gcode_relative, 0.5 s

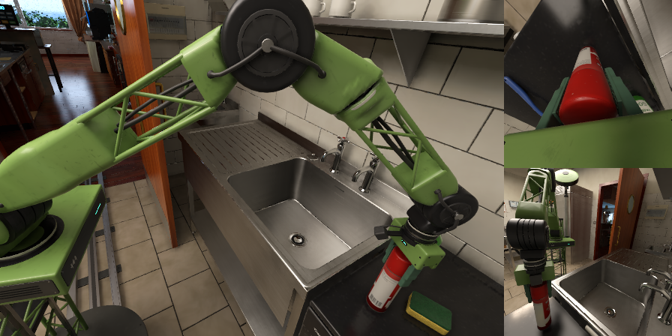R 984 -263 100, 0 0 -100, 11 99 0, 56. Base. Camera 500 -537 622, 23 82 -52, 97 -23 7

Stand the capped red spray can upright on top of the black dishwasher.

G91 G1 X0.2 Y-0.3 Z4.0 A0.0 B0.0 C0.0 S69.2
